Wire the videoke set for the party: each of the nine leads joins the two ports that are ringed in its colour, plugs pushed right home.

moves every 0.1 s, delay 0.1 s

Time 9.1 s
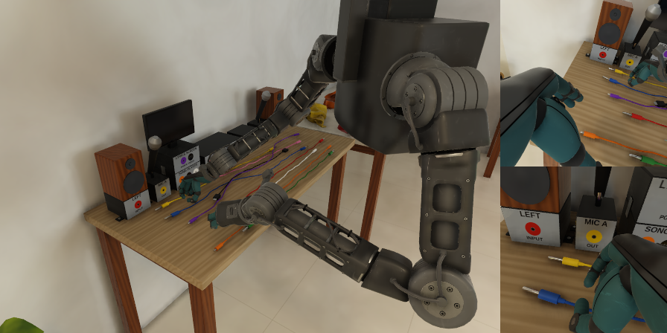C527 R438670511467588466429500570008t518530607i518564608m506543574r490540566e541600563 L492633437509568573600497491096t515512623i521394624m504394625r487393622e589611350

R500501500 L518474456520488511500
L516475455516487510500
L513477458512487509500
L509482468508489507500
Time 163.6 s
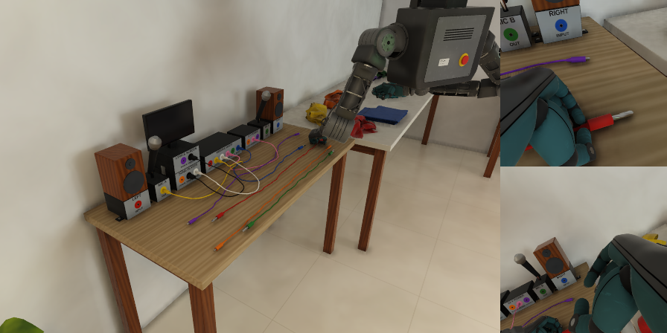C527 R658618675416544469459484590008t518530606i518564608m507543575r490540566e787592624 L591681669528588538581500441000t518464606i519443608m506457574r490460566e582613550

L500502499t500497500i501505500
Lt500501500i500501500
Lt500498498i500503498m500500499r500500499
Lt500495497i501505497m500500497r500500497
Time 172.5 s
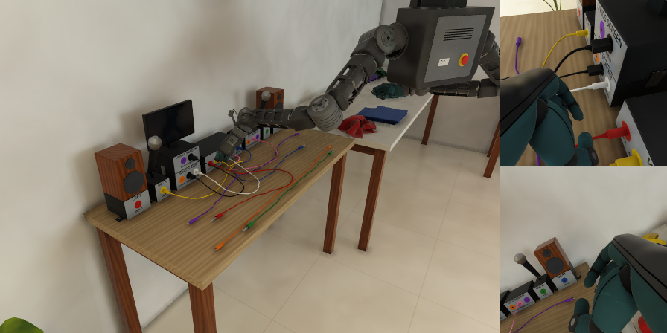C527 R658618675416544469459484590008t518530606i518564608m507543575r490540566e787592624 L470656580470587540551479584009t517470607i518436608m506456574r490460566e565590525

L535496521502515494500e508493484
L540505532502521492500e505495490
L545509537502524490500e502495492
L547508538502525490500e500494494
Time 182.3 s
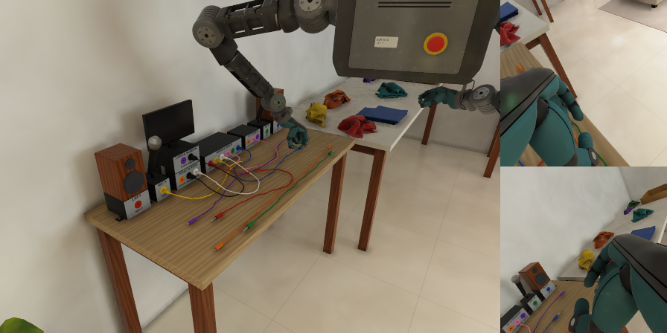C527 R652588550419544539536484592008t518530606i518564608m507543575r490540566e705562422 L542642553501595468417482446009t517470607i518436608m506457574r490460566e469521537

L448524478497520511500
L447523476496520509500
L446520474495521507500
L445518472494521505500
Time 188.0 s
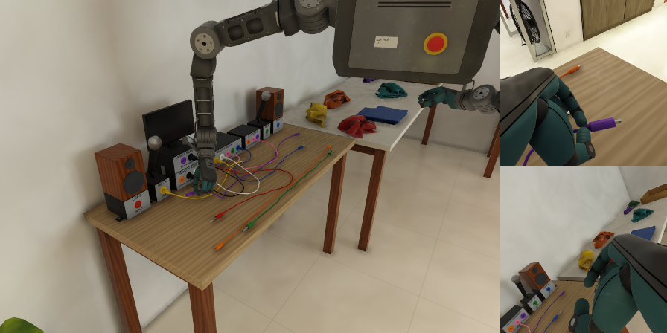C527 R652588550419544539536484592008t518530606i518564608m507543575r490540566e705562422 L450659510457589485454493589000t517464607i519447608m506456567r490459560e467527531

L501484529504528501500
L500484529504528502500
L500484530504528502500
L500485530504528502500
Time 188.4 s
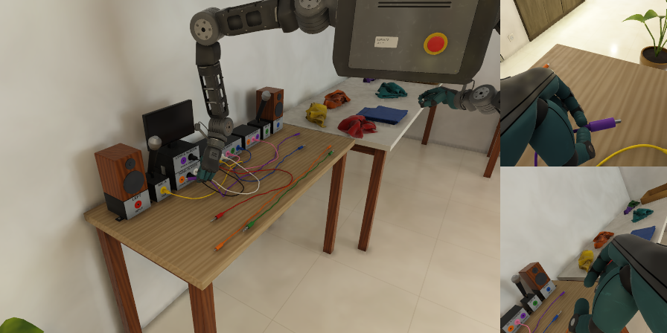C527 R652588550419544539536484592008t518530606i518564608m507543575r490540566e705562422 L450652524454588509494487599000t517464607i519447608m506456567r490459560e468519536

L499485530504528502500
L498486527504527501500
L497488525504526501500
L495495523503521501500
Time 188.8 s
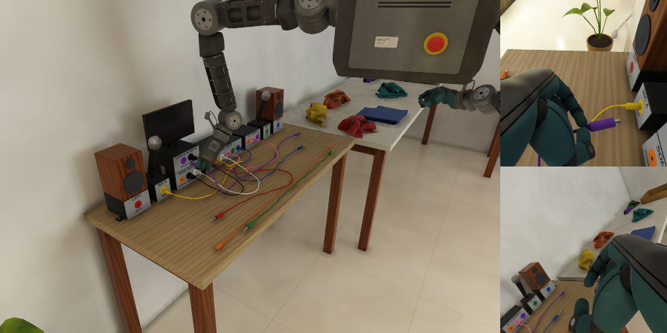C527 R652588550419544539536484592008t518530606i518564608m507543575r490540566e705562422 L450646537461586532534481592000t517464607i519447608m506456567r490459560e469513540

L492502522503514501500
L488511519
L485516515500502500500
L486517511
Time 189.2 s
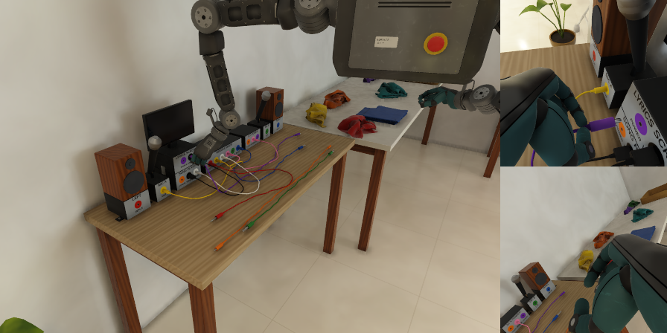C527 R652588550419544539536484592008t518530606i518564608m507543575r490540566e705562422 L446648546466585541549479584000t517464607i519447608m506456567r490459560e468517538

L488514508
L493509505
hold
hold
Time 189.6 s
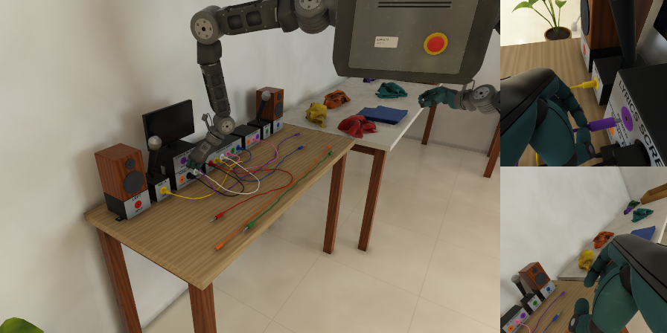C527 R652588550419544539536484592008t518530606i518564608m507543575r490540566e705562422 L442653549467585541550479584000t517464607i519447608m506456567r490459560e468521535

hold
hold
L496500500498500497500
L492499502497499495500
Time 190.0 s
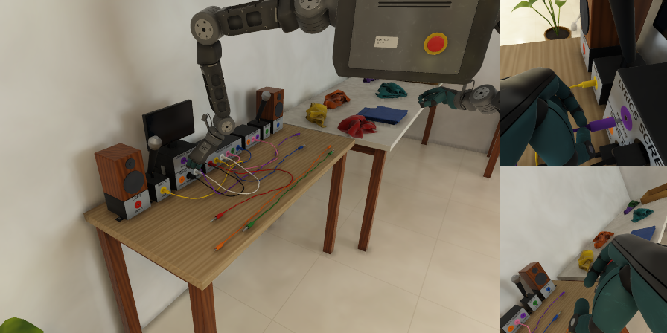C527 R652588550419544539536484592008t518530606i518564608m507543575r490540566e705562422 L441653549468586540549479584000t517464607i519447608m506456567r490459560e468521536

L491499505498499496500
L494500505
L497500503
Lt501496498i500504498m500500499
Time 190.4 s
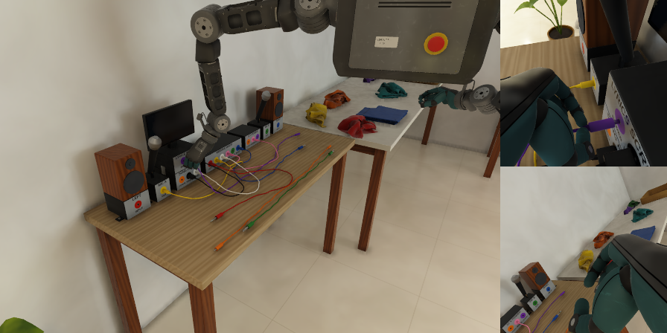C527 R652588550419544539536484592008t518530606i518564608m507543575r490540566e705562422 L439653550471588538548479585000t517464606i519447608m506456567r490459560e468520536

Lt501495498i500505498m500499498r500499499
Li501505497r500499498
Lt501494497i501506497m500499497
Lt502493496r500499498
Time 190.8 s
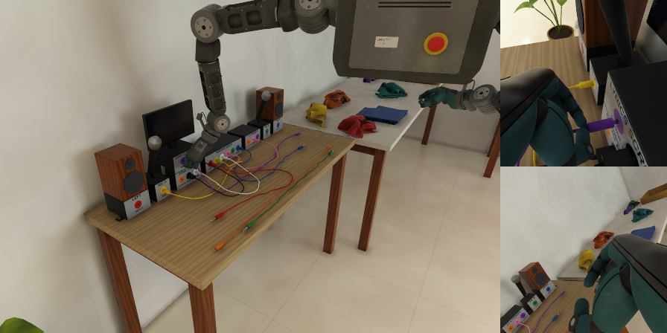C527 R652588550419544539536484592008t518530606i518564608m507543575r490540566e705562422 L439653550471588538548479585000t516464607i519447608m506455565r490458558e468519536

L498499502t502492496i502507496m500500498
L496499503i502508495r500500498
L494498506t502491496m500500499
L489495510
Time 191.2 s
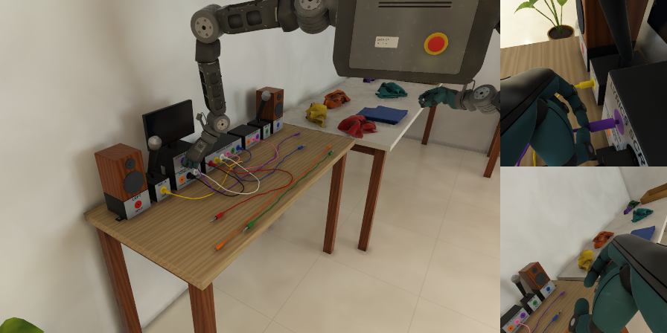C527 R652588550419544539536484592008t518530606i518564608m507543575r490540566e705562422 L439653549471588537547479586000t517464607i522447608m506455563r490457556e468520536

L485493515
L482491519
L481490520
L480490520
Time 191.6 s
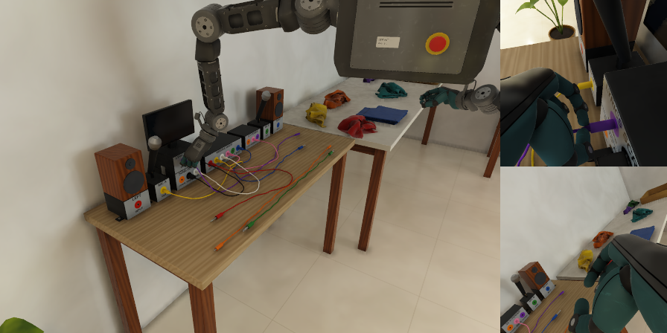C527 R653588549419545539536485592008t518530606i518564608m507543575r490540566e705562422 L438653550472589537546479586000t516464607i522447607m506455563r490457556e468518537

L481490519
L488494513
L495498505
L498499504
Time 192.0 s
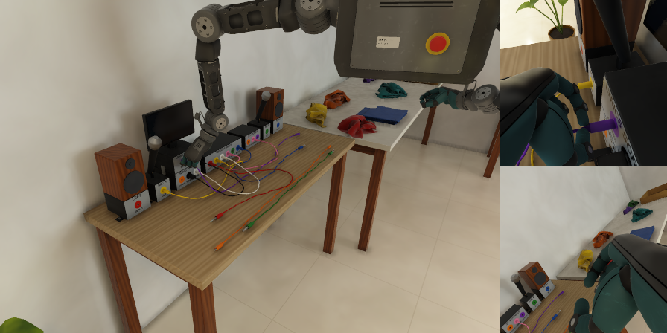C527 R652588550419544539536485592008t518530606i518564608m507543575r490540566e705562422 L438653550471588538547479586000t516464607i522447607m506455563r490457556e468519537

L498499504
L498499504500501500500
hold
hold
Lt502493496i498505498m500500502r500500502
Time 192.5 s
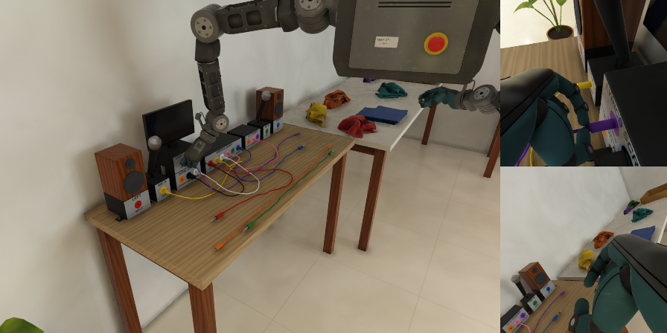C527 R652588550419544539536484592008t518530606i518564608m507543575r490540566e705562422 L438653550471588538548479585000t517464607i523448607m506455563r490457556e468519536

L498499503t501500499i496496500m500501507r500501505
L499499502t501505500i496490500m500500508r500501507
L501499501t501507501i497489501m500500506r500500507
L504490497t501508502i498491501m500500505r500501505
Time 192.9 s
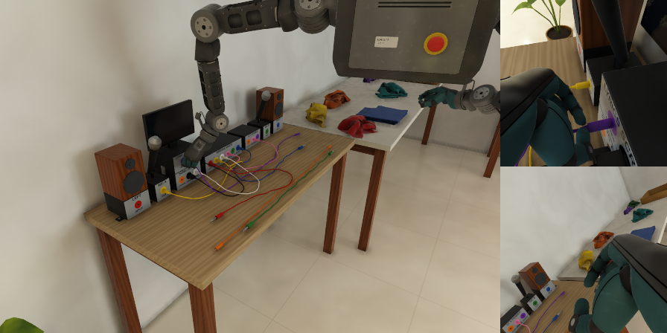C527 R652588550419544539536484592008t518530606i518564608m507543575r490540566e705562422 L438653551471588538548479585005t517468607i518439607m506456570r490458562e468519537

L508479494t500503499i499497500m500501504r500501504
L514472489499497500500t500500499
L520472483499493500500r500501501
L524481476498485500500
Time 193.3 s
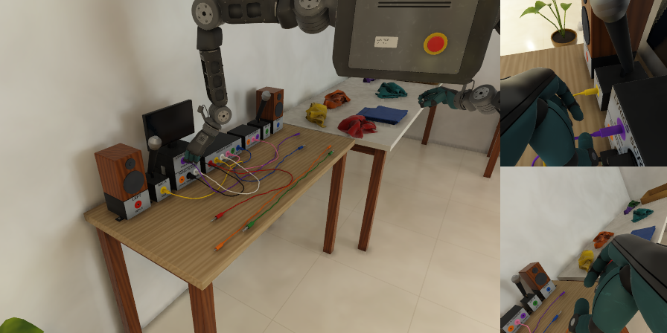C527 R652588550419544539536484592008t518530606i518564608m507543575r490540566e705562422 L443642546469588536544480587009t517470607i518436608m506457574r490459566e470508543

L525492473496478500500
L524503474495474500500
L522510476495473499500
L522515475496471499500
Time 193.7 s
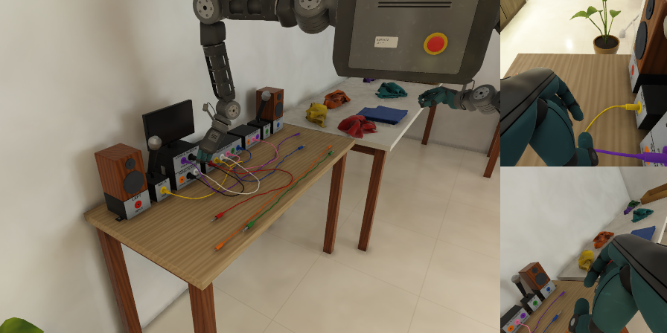C527 R652588550419544539536484592008t518530606i518564608m507543575r490540566e705562422 L453642535459590518510485598009t517470607i518436608m506457574r490460566e470509542

L523518473495470500500
L524519471495470500500
L524519471495470500500
L521519474495470500500
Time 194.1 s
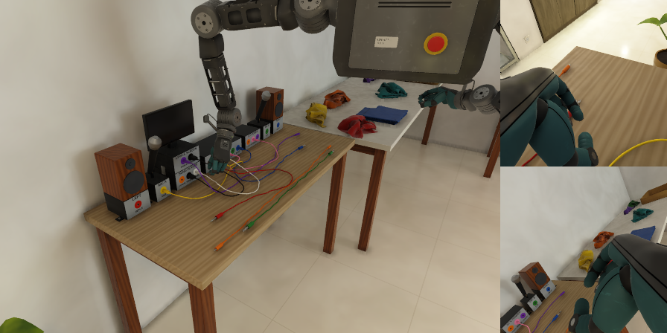C527 R652588550419544539536484592008t518530606i518564608m507543575r490540566e705562422 L463650522457590492467492594009t517470607i518436608m506457574r490460566e468519537

L519519477495471499500
L519524476496473499500
L520530475497476500500
L518536477497481500500
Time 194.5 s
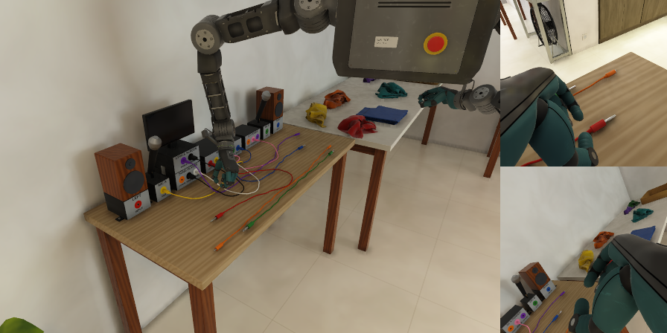C527 R652588550419544539536484592008t518530606i518564608m507543575r490540566e705562422 L472660511465589470432498574009t517470607i518436608m506457574r490460566e468531530

L513539483497485500500
L506535491499491500500
L502527497500497500500
L499515501
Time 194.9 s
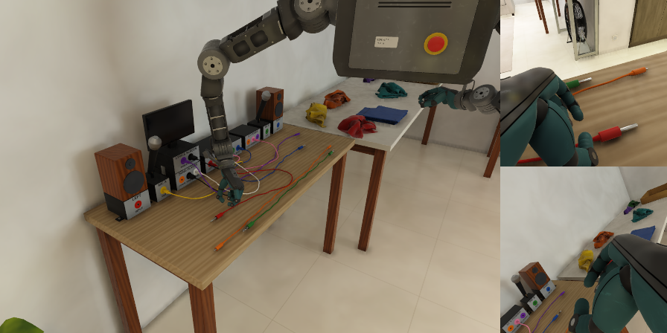C527 R652588550419544539536484592008t518530606i518564608m507543575r490540566e705562422 L476674506470588463422500563009t517470607i518436608m506457574r490460566e473548522

L500505501
hold
hold
L495507496t500496499i500504500
L491514492500499500500
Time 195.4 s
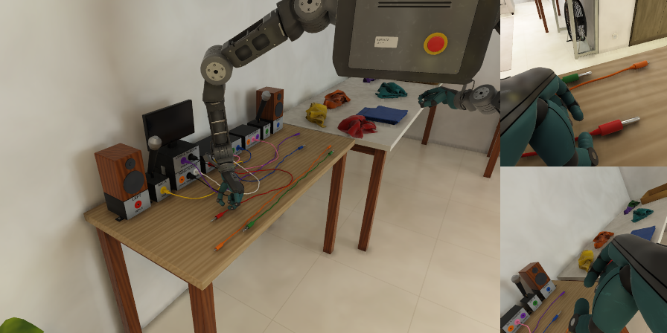C527 R652588550419544539536484592008t518530606i518564608m507543575r490540566e705562422 L476676506470588463423500563009t517470607i518436608m506457574r490460566e474550521

L493516493t500496499i500505500
L496513497500499500500t500497500i501505500
Li501505500
L500502500i501505500
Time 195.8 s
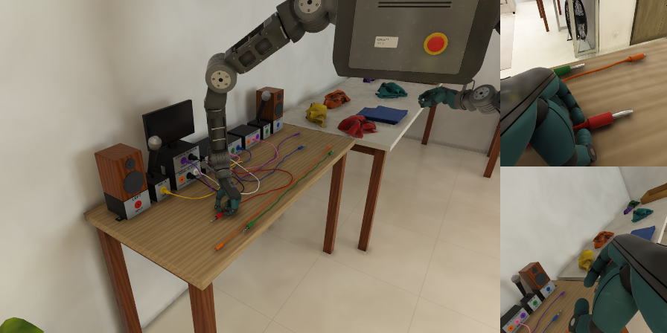C527 R652588550419544539536484592008t518530606i518564608m507543575r490540566e705562422 L473682504471588462421500562001t518465606i519442607m506457574r490460566e477555519

Lt499504501i500504501
Lt500504501i500504501
Lt500501500i499500500
Lt500497499i500501498m500500498r500500498
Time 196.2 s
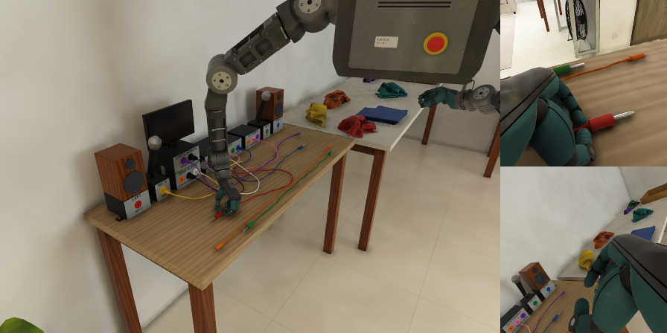C527 R652588550419544539536484592008t518530606i518564608m507543575r490540566e705562422 L474682503471588463422500562000t518467606i519447608m506457574r490460566e477555519

Lt500495499i500502498m500500497r500500497
hold
Lt500496499m500500497r500500497
Li501503499m500500497r500500497
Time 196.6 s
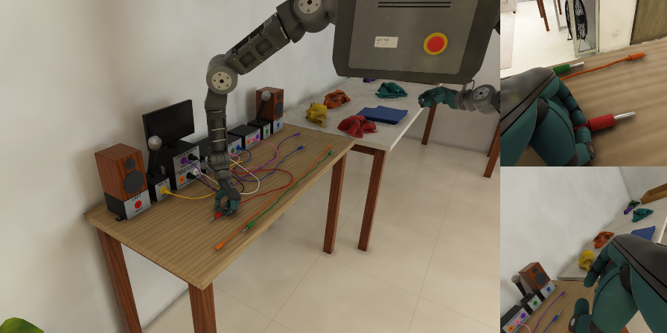C527 R652588550419544539536484592008t518530606i518564608m507543575r490540566e705562422 L473682504471588463422500562000t518464605i519447607m507457571r490460563e478556519

L500500500m500500497
L500497500m500500497r500500497
L501493500i500503499m500500497
L500488500t500498500i500502500m500500497r500499498
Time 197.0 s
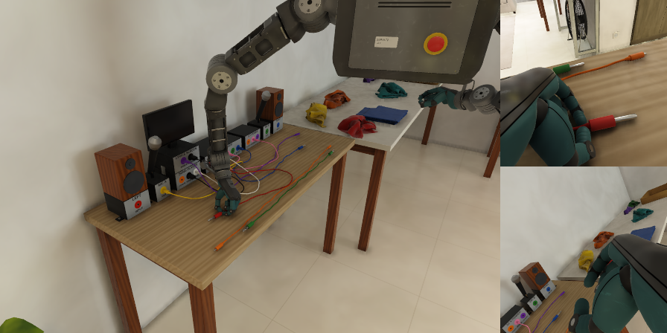C527 R652588550419544539536484592008t518530606i518564608m507543575r490540566e705562422 L473681504471588463422500562000t518464605i520447607m507456568r490460560e476554519

L499485500t500499500m500499499r500498499
L500484500r500499500
L501485500t500498499m500500502r500500501
L500490500
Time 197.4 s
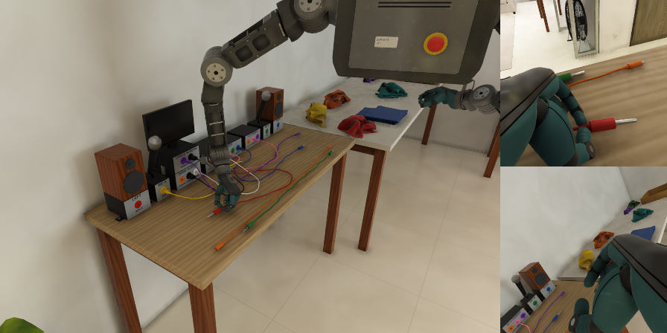C527 R652588550419544539536484592008t518530606i518564608m507543575r490540566e705562422 L473675504470588463422500562000t518464606i519447608m507456566r490458558e473547521

hold
hold
hold
hold
L499488500
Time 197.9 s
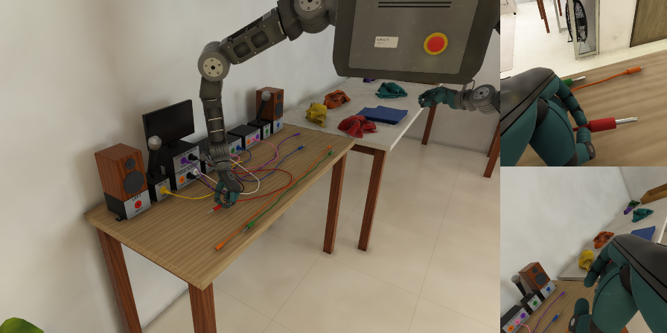C527 R652588550419544539536484592008t518530606i518564608m507543575r490540566e705562422 L473673504471588463422500562000t518464606i519447608m507456568r490459559e472546521

L497478499500501500500
L488479498501508500500
L480488494501517500500
L471494490500524501500
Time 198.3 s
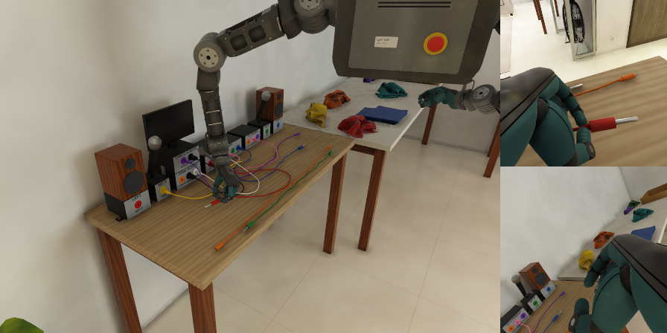C527 R652588550419544539536484592008t518530606i518564608m507543575r490540566e705562422 L470666503468588466427499568000t518464606i519447608m507456568r490459559e469537524

L464496488500528501500
L461497489500530501500
L461498488500530501500t500497499i500503499m500500499
L460498488501530502500i500503498r500499500
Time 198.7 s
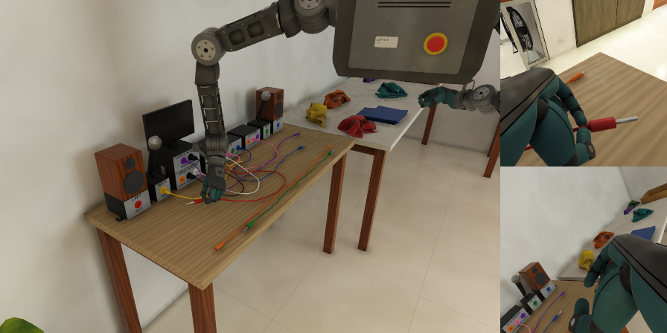C527 R652588550419544539536484592008t518530606i518564608m507543575r490540566e705562422 L454664499456588483461498592000t518464606i519447608m507456568r490459559e468535525

L459497487501531502500t500496498i500504498
L460497488501531501500t501495498m500499498r500499499
L460497488501530501500i501505497r500499498
L460498488501530502500t501494497m500500497
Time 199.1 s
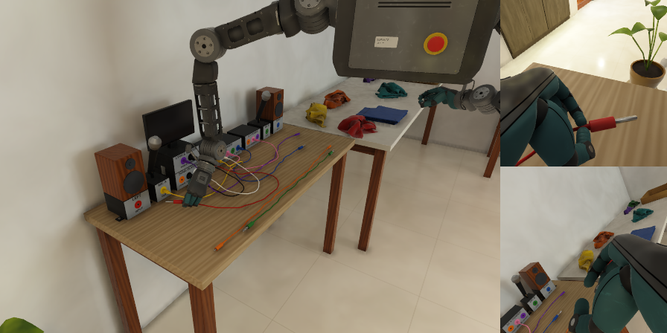C527 R652588550419544539536484592008t518530606i518564608m507543575r490540566e705562422 L437663494452587505505497600000t518464606i519447608m507456566r490458559e468534523

L463499489501529502500t500493497i501506497m500500498r499499498
L467503494501524501500
L471507499500517501500m500499499
L475513505500509501500r500500499
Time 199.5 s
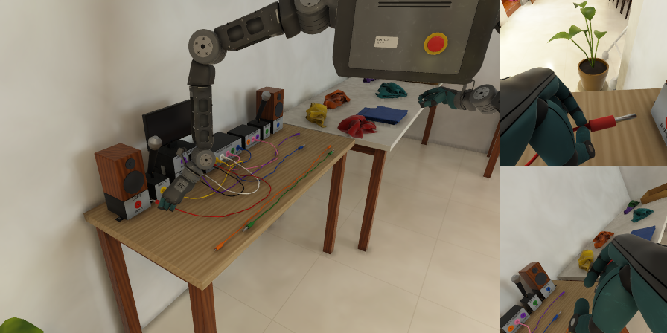C527 R652588550419544539536484592008t518530606i518564608m507543575r490540566e705562422 L422664491456587524542496591000t517463606i519447608m507455564r489457557e468537518

L479518509
L483519510
L487516509
L493509505
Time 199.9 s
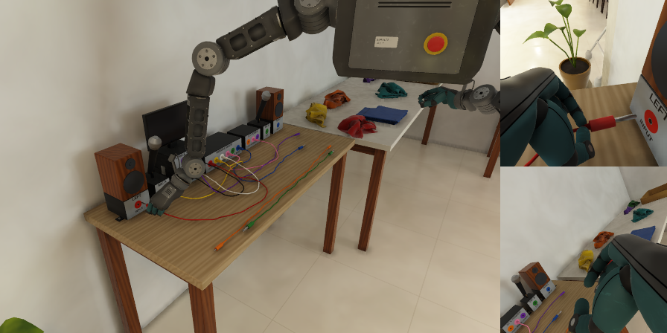C527 R652588550419544539536484592008t518530606i518564608m507543575r490540566e705562422 L413671494457586526546496589000t517463606i519447608m507455563r489457556e471546514

L498503502t501495498i501505498
Lt501497499i501503499m500501501r500500501
Li501503498m500501502r500501502
L499500500500501500500m500501503r500501503
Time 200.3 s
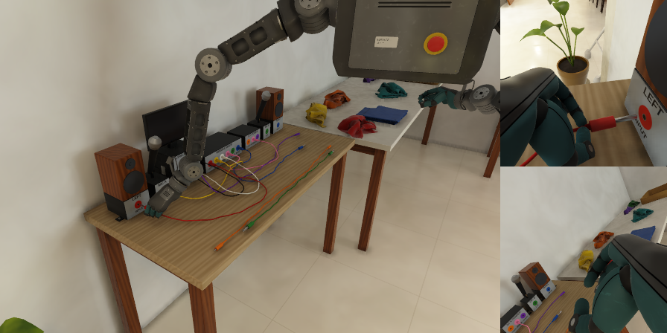C527 R652588550419544539536484592008t518530606i518564608m507543575r490540566e705562422 L412673495457586526546496589000t518464607i519447608m507455563r489457556e472547514

L495501502499503498500t500496498i500504498
L491501503498505497500
L491501504499504498500
L493500504
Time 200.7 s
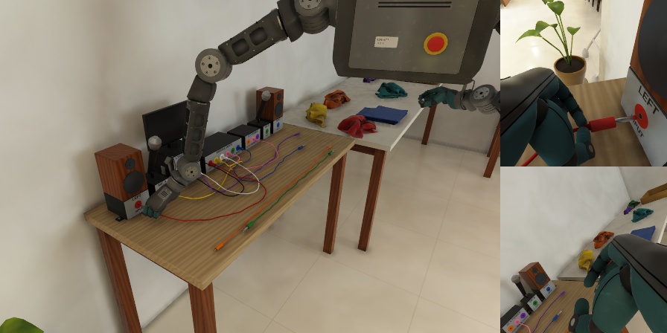C527 R652588550419544539536484592008t518530606i518564608m507543575r490540566e705562422 L410673496460588527550496586000t517464607i519447608m507456566r490458559e472548513

L494500504
L493499505
hold
L499500501
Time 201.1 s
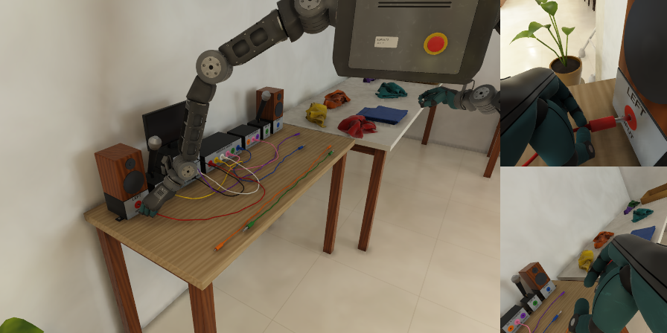C527 R652588550419544539536484592008t518530606i518564608m507543575r490540566e705562422 L407673497461588527551496586000t517464607i519447608m507456566r490458559e473549513

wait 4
L499500501
hold
hold
hold
L497499502t501495498i501505497
L494499505m500500499r500500499
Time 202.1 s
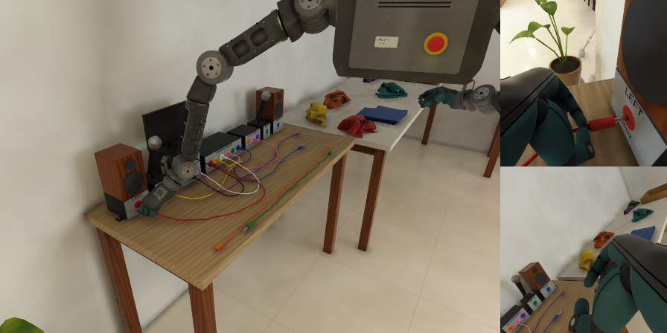C527 R652588550419544539536484592008t518530606i518564608m507543575r490540566e705562422 L407673498461588527551496586000t517464607i519447608m507456566r490458559e473549513

L490498508t501494497i501506496m500499498r500500498
L486496511t501493496i501507496r500499498
L483494513t502492496m500499498r500499498
L480492516i502508495
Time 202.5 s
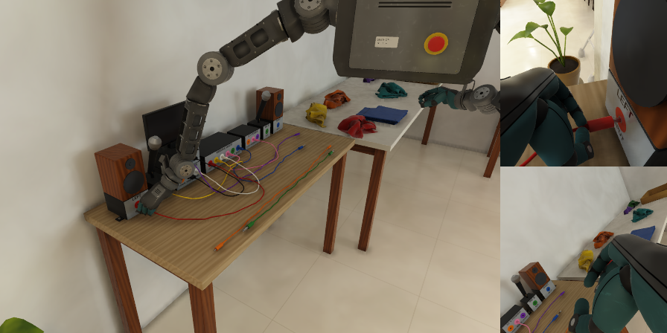C527 R652588550419544539536484592008t518530606i518564608m507543575r490540566e705562422 L404673500461588527551496586000t516463606i519447608m507455564r489457557e473550514

L479491517
L477488518
L472484523
L469482526
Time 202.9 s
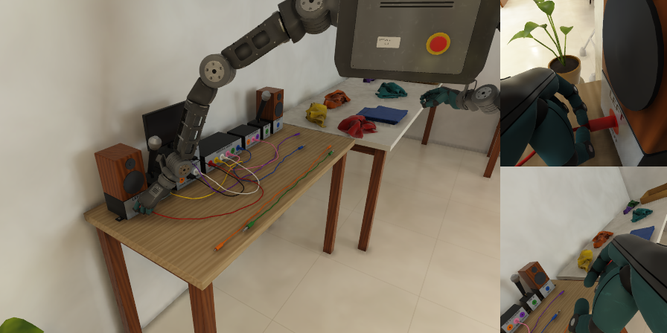C527 R653588549419545539536485592008t518530606i518564608m507543575r490540566e706562422 L403674500463589526549496587000t517464606i522447607m507455563r489457556e474551514

L469481527
L470481526
L476484521
L483488515
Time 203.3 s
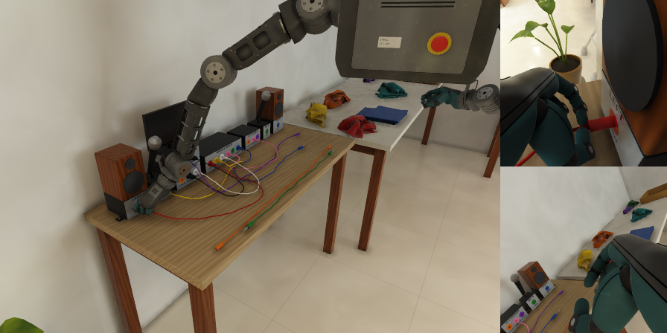C527 R653588549419545539536485592008t518530606i518564608m507543575r490540566e705562422 L403674500463589526549496587000t517464605i522447606m507455563r489457556e474551514

L490492510
L496496505
L496497504
hold
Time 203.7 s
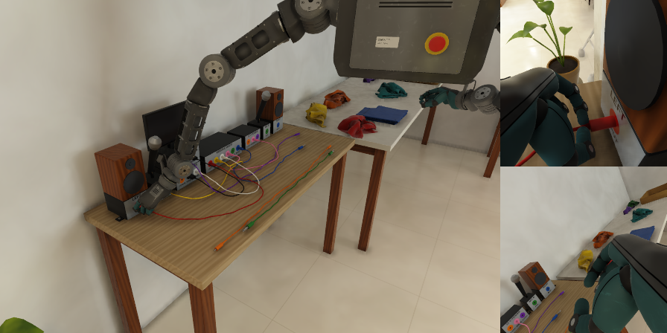C527 R652588550419544539536484592008t518530606i518564608m507543575r490540566e705562422 L403674500461588527550496586000t518464606i523447608m507455563r489457556e474551514

L496498505
hold
Li498508496
L497497504t500495497i497505497m500501502r500501502
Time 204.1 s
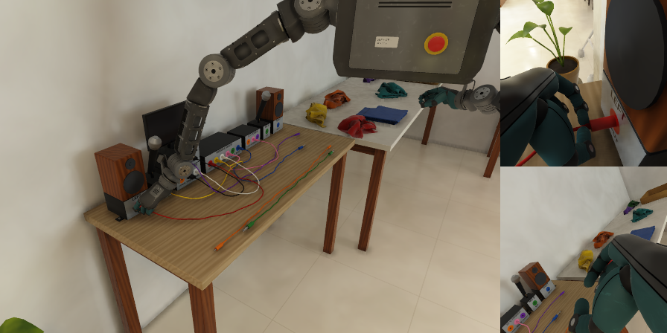C527 R652588550419544539536484592008t518530606i518564608m507543575r490540566e705562422 L403674500461588527550496586000t518464606i522447608m507455563r489457556e474551514

L497498503t500501500i497497499m499500506r500501505
L499499501t500506501i498490500m500502508r501503509
L500497500t501507501i499489500m500501506
L503488497t501507502m500500503r500501505
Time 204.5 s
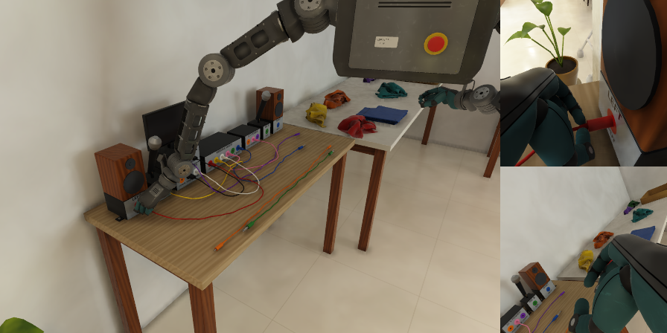C527 R652588550419544539536484592008t518530606i518564608m507543575r490540566e705562422 L403673501460588527551496586005t517468606i518439607m507457571r490460564e474550514

L509479494t500503500i499497500m500500504
L516473490
L523474487500499500500t500499499i500501500
L528484486500491499500
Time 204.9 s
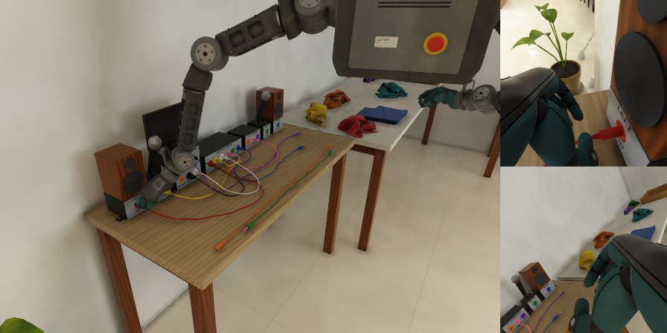C527 R652588550419544539536484592008t518530606i518564608m507543575r490540566e705562422 L409663497460588527550496586009t517470607i518436607m507457574r490460566e468537519

L531495486499481499500
L537502485499474500500
L544504482499471500500
L548505481499470499500
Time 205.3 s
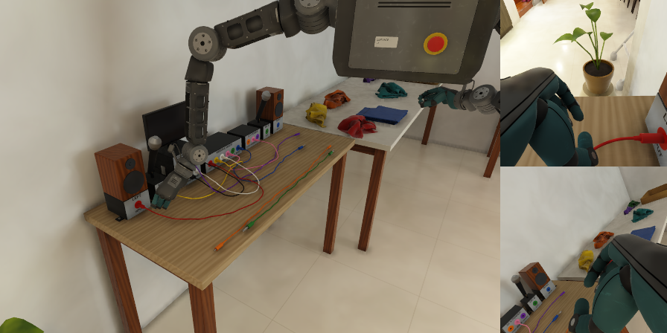C527 R652588550419544539536484592008t518530606i518564608m507543575r490540566e705562422 L425662490454588511518497598008t517470606i518437607m507457574r490460566e467534523

L548504481499470499500
L548505481500470499500
L548505481500470499500
L547504480499470499500
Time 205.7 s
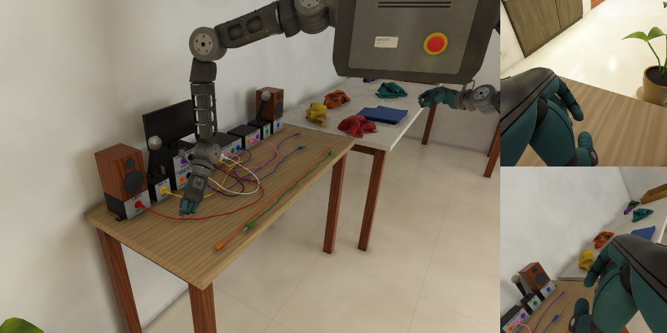C527 R652588550419544539536484592008t518530606i518564608m507543575r490540566e705562422 L445663481454588490474497597008t517470606i518437607m507457574r490460566e468534523

L546504480499470499500
L545504480499470499500
L545504481499470499500
L542504482499471500500
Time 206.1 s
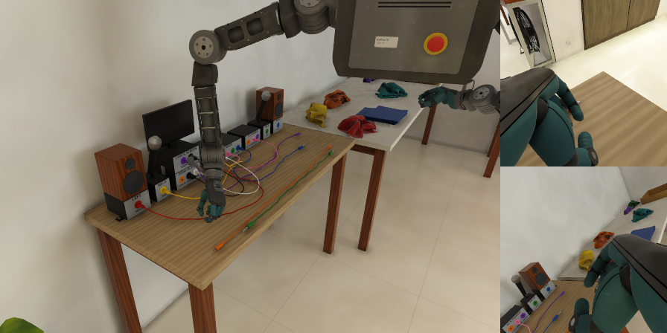C527 R652588550419544539536484592008t518530606i518564608m507543575r490540566e705562422 L466665472464588470435499576008t517470606i518437607m507457574r490460566e468536520

L536505484500474500500
L527512488500482499500
L518519492500489499500
L510523496
